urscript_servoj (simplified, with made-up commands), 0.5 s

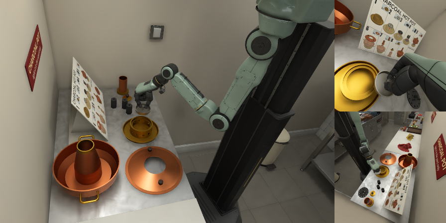R joints 60 0 117 11 -85 -18, 357 -372 125, -4 2 -100, 76 -65 -5, 1, tips 19 41 148, 22 70 150, 8 52 78, -13 50 69. Torso joints 729. Camera 824 536 942, -44 -63 -63, -87 47 14
servoj([1.0486, 0.0065, 2.0443, 0.1858, -1.4793, -0.3109])
rq_move(252)
set_thumb([0.019, 0.041, 0.148])
set_index([0.022, 0.070, 0.150])
set_middle([0.008, 0.052, 0.078])
set_ring([-0.013, 0.050, 0.069])
set_torso([0.729])

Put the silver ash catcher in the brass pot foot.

servoj([0.8620, -0.0762, 2.1252, 0.0902, -1.4590, -0.1444])
rq_move(255)
set_thumb([0.020, 0.052, 0.145])
set_index([0.024, 0.058, 0.146])
set_middle([0.008, 0.053, 0.076])
set_ring([-0.013, 0.051, 0.068])
